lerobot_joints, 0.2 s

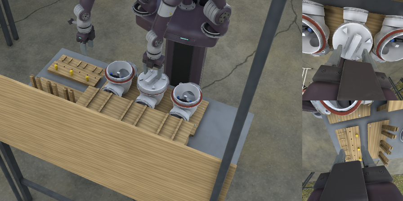R joints 34 9 49 94 0 29 -124, 337 -377 238, -1 0 -100, 100 0 -1, 50. L joints -37 20 38 102 0 20 33, 332 -15 211, 1 -1 -100, -6 -100 1, 64. Torso joints 832. Base. Camera 1574 491 1559, -61 -25 -76, -41 91 3
{"right_j1.pos": 34.1, "right_j2.pos": 8.6, "right_j3.pos": 49.2, "right_j4.pos": 94.0, "right_j5.pos": -0.2, "right_j6.pos": 28.8, "right_j7.pos": -124.1, "right_grip.pos": 53, "left_j1.pos": -36.8, "left_j2.pos": 20.3, "left_j3.pos": 37.6, "left_j4.pos": 101.5, "left_j5.pos": 0.3, "left_j6.pos": 19.9, "left_j7.pos": 33.1, "left_grip.pos": 68, "t1.pos": 831.9, "forward.pos": 0.0, "left.pos": 0.0, "turn_left.pos": 0.0}

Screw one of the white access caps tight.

{"right_j1.pos": 34.1, "right_j2.pos": 8.6, "right_j3.pos": 49.2, "right_j4.pos": 94.0, "right_j5.pos": -0.2, "right_j6.pos": 28.8, "right_j7.pos": -124.1, "right_grip.pos": 53, "left_j1.pos": -36.8, "left_j2.pos": 20.8, "left_j3.pos": 37.3, "left_j4.pos": 101.1, "left_j5.pos": 0.4, "left_j6.pos": 20.5, "left_j7.pos": 60.9, "left_grip.pos": 68, "t1.pos": 831.9, "forward.pos": 0.0, "left.pos": 0.2, "turn_left.pos": 0.0}
